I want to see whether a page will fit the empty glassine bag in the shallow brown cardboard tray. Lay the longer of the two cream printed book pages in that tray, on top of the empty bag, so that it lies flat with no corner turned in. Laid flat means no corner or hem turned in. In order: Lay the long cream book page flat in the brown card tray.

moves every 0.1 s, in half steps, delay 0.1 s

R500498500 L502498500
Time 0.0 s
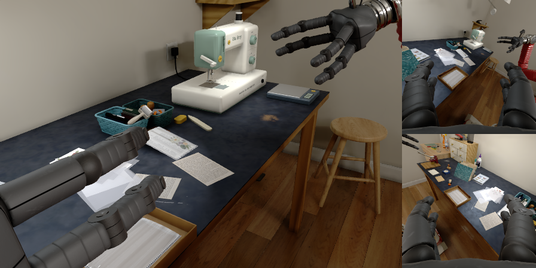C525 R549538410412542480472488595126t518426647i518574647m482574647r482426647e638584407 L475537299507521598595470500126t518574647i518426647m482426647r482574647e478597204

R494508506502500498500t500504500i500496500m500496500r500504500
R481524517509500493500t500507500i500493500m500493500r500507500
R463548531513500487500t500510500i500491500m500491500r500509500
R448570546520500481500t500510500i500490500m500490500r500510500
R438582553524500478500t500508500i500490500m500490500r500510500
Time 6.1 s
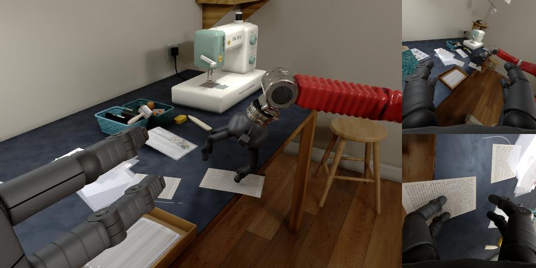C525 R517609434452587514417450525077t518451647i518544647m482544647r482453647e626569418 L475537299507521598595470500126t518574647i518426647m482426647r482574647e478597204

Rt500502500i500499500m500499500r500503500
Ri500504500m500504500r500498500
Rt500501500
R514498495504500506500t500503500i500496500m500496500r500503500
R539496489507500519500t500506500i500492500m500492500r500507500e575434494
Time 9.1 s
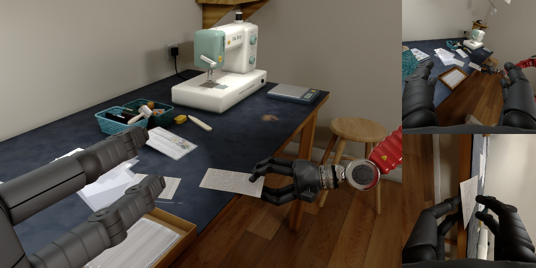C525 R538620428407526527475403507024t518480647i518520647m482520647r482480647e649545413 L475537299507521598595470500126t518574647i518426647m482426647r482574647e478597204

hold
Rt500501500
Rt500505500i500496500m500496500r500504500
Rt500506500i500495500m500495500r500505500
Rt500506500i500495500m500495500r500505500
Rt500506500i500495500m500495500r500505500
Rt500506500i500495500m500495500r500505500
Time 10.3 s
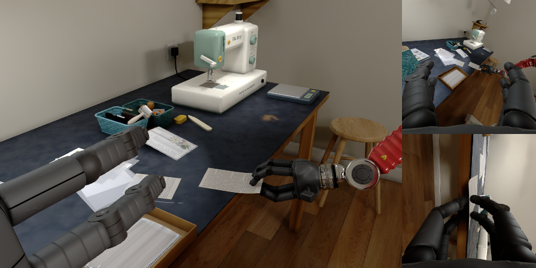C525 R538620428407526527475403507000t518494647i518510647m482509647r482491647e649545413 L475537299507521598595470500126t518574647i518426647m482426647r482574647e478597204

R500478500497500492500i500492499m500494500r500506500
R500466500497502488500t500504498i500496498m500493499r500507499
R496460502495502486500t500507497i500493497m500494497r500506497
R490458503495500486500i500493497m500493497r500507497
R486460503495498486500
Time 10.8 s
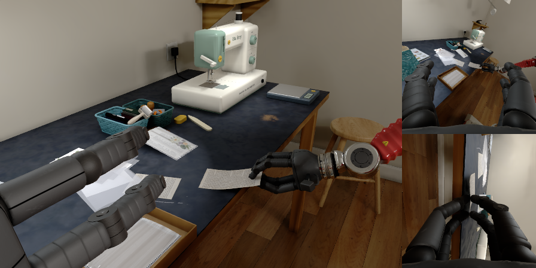C525 R537614429410534527467406510000t518495648i518510648m482508649r482492649e654542410 L475537299507521598595470500126t518574647i518426647m482426647r482574647e478597204

R486460503495500488500
R484460503495500488500
R484464505497500488500e487470509 Le500502500
R484464505497500488500
R484460505497500488500
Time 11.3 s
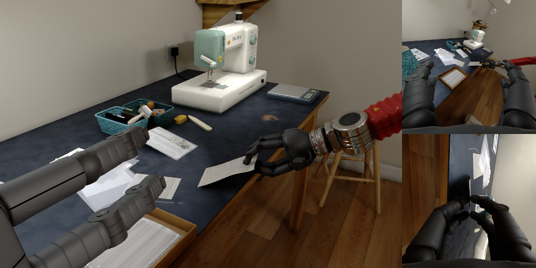C525 R533605430414545525457411513000t518495648i518510648m482508648r482492648e655537409 L475537299507521598595470500126t518574647i518426647m482426647r482574647e478597204

R482456505497500488500
R481456507497500488500
R479452506497500488500
R479448506497500490500
R480448504497500490500
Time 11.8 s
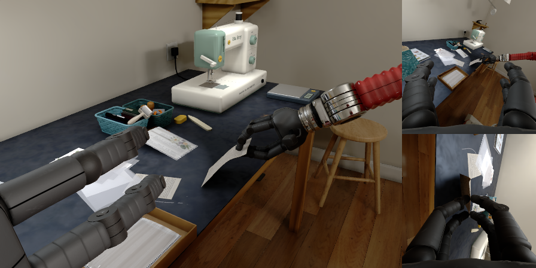C525 R529595431420555524447417515000t518495648i518510648m482508648r482492648e651530411 L475537299507521598595470500126t518574647i518426647m482426647r482574647e478597204

R482454505497500490500
R488468503496500494500
hold
hold
hold
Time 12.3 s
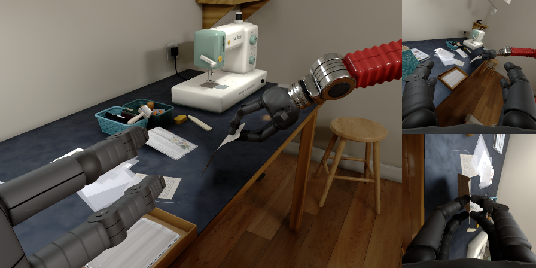C525 R525587432424561522441421518000t518495648i518510648m482508648r482492648e649529413 L475537299507521598595470500126t518574647i518426647m482426647r482574647e478597204

hold
hold
hold
hold
hold
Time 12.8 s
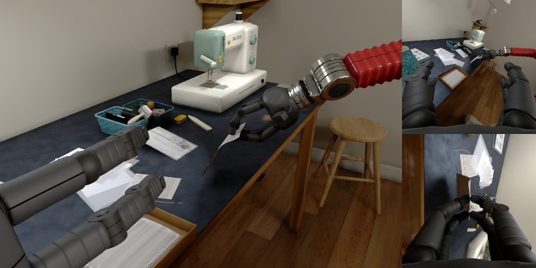C525 R525587432424561522441421518000t518495648i518510648m482508648r482492648e649529413 L475537299507521598595470500126t518574647i518426647m482426647r482574647e478597204

R487486483500490500500
R471476466500480500500
R456470448500470498500
R447468440500464498500
R443470435500462500500
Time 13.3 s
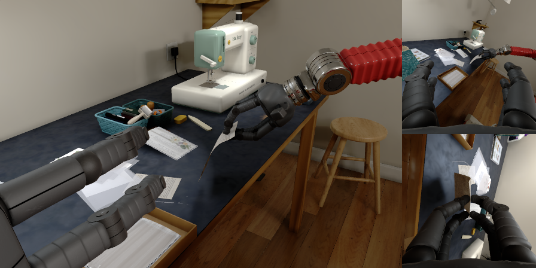C525 R520583426422562513439421510000t518495648i518510648m482508648r482492648e647533415 L475537299507521598595470500126t518574647i518426647m482426647r482574647e478597204

R439474433500460502500
R441480433500460502500
R441486433500460500500
R441490431500460500500
R439494433500460500500
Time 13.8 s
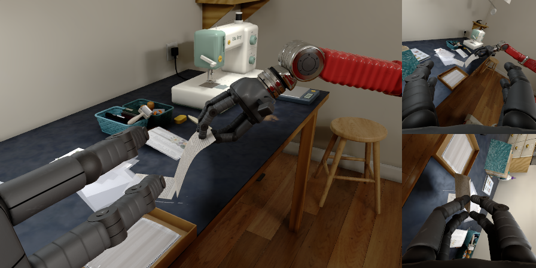C525 R506578410422561488439421491000t518495648i518511648m482508648r482492648e630559420 L475537299507521598595470500126t518574647i518426647m482426647r482574647e478597204

R439496433500462500500
R439500433500462500500
R441504433502462500500
R441508435502462500500
R441514433500462500500
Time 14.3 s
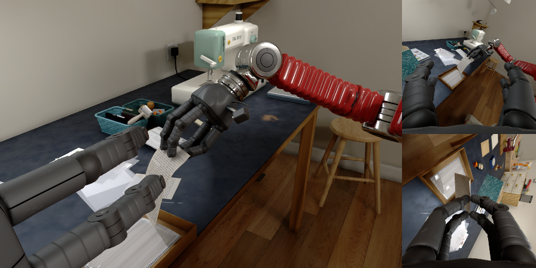C525 R489578390433562459447421468000t518495648i518511648m482508648r482492648e603573420 L475537299507521598595470500126t518574647i518426647m482426647r482574647e478597204

R441520433500462500500
R445528439500464500500
R450534446502466500500
R472544472502478498500
R498548502504490496500
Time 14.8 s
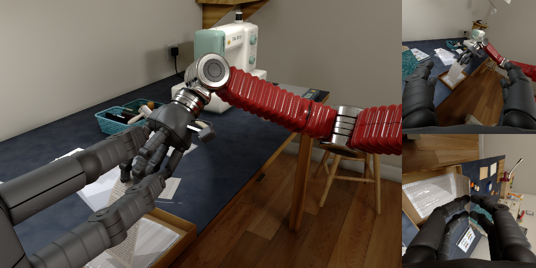C525 R474584373450562439461422452000t518495648i518511648m482508648r482492648e579579414 L475537299507521598595470500126t518574647i518426647m482426647r482574647e478597204

R516550523504498496500
R522544530506500496500
R522542530506500496500
R520538528506500496500
R518538524506500496500
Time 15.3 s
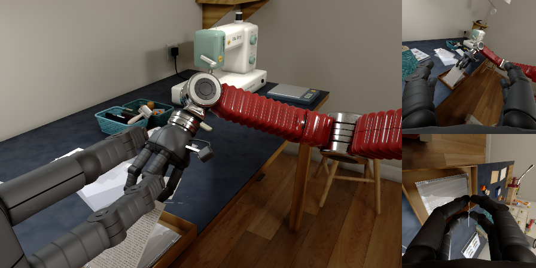C525 R477597377455566440460425447000t518495648i518511648m482508648r482492648e581582413 L475537299507521598595470500126t518574647i518426647m482426647r482574647e478597204

R515536519506502494500
R511530515
R507518511504500496500
R504508504
hold
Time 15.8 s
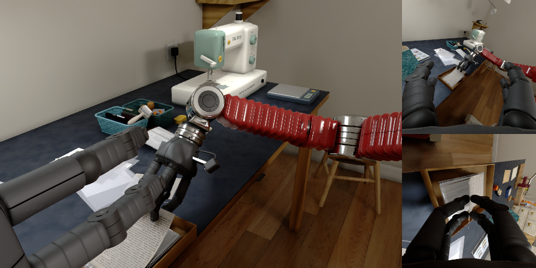C525 R480606382457570443458429444000t518495648i518511648m482508648r482492648e585583413 L475537299507521598595470500126t518574647i518426647m482426647r482574647e478597204

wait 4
R502496500
hold
hold
R502496500
R504494500500500502500t500503498i500495498m500497498r500503498
R504494502t500494498i500502498m500504498r500496498
R506496502t500486498i500508498m500511498r500489498
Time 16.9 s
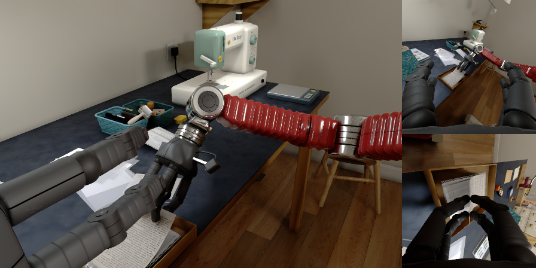C525 R480606382458571443458429443000t518495648i518511648m482508648r482492648e585583413 L475537299507521598595470500126t518574647i518426647m482426647r482574647e478597204

R507496509t500485499i500510499m500512499r500488499
R513494515t500491500
R518488524
R522482530
R523470534e519478516
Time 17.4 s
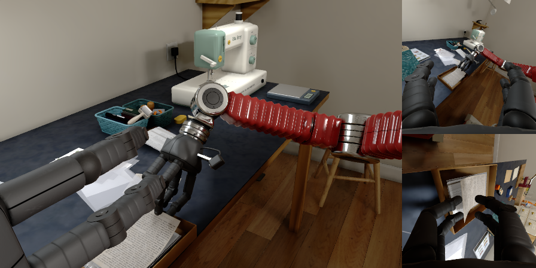C525 R483605386457571443458429443023t518480646i518519646m482519646r482481646e587582414 L475537299507521598595470500126t518574647i518426647m482426647r482574647e478597204

R525456536
R527440540
R531428545
R532422547
R534422547
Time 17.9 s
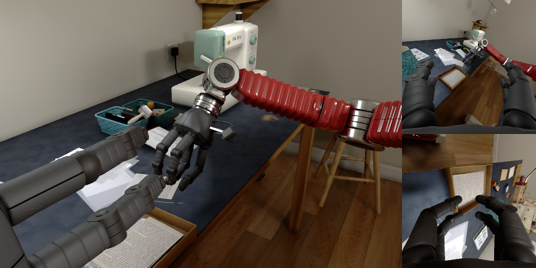C525 R489594396457571443458429443024t518480647i518520646m482520646r482480646e592575418 L475537299507521598595470500126t518574647i518426647m482426647r482574647e478597204

R529432540
R522448532
R513470515
R506488504
hold
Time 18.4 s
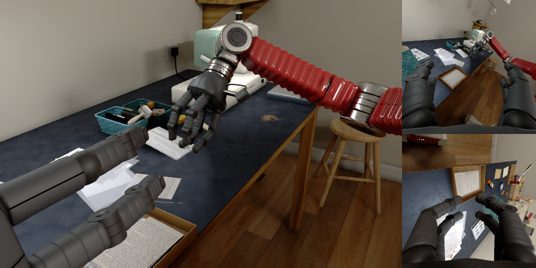C525 R495579405457571443458429443024t518480647i518520646m482520646r482480646e594568421 L475537299507521598595470500126t518574647i518426647m482426647r482574647e478597204

hold
hold
hold
hold
hold
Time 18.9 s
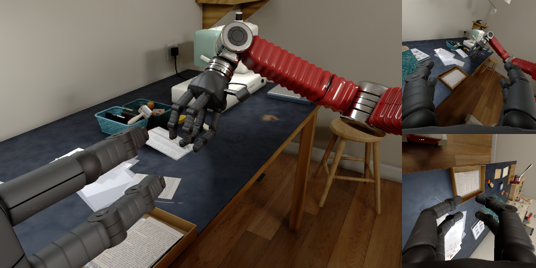C525 R495579405457571443458429443024t518480647i518520646m482520646r482480646e594568421 L475537299507521598595470500126t518574647i518426647m482426647r482574647e478597204

hold
hold
hold
hold
hold
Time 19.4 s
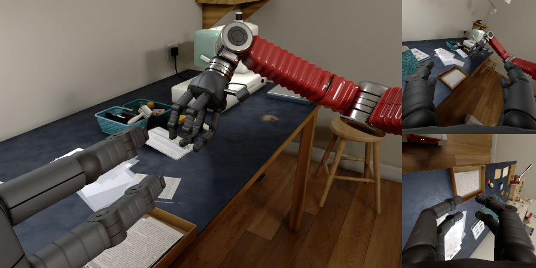C525 R495579405457571443458429443024t518480647i518520646m482520646r482480646e594568421 L475537299507521598595470500126t518574647i518426647m482426647r482574647e478597204

done
